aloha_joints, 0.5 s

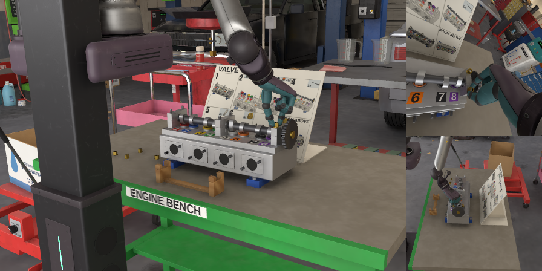R joints -1 68 -40 122 -32 -50 52, 408 -225 175, 0 0 -100, 90 -44 0, 3, tips 16 33 124, 17 57 126, 7 45 63, -10 43 56, -22 42 51. Torso joints 916. Base. Camera -735 -826 499, 77 57 -27, 59 -81 -3
[-0.009, 1.189, -0.701, 2.134, -0.554, -0.869, 0.914, 0.03, 0.016, 0.033, 0.124, 0.017, 0.057, 0.126, 0.007, 0.045, 0.063, -0.010, 0.043, 0.056, -0.022, 0.042, 0.051, 0.916, 0.000, 0.000, 0.000]

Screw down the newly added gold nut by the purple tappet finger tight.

[-0.351, 1.227, -0.752, 1.947, 0.306, 0.209, 1.429, 0.00, 0.019, 0.048, 0.120, 0.019, 0.043, 0.120, 0.006, 0.045, 0.063, -0.010, 0.043, 0.056, -0.021, 0.041, 0.051, 0.916, 0.000, 0.000, 0.000]
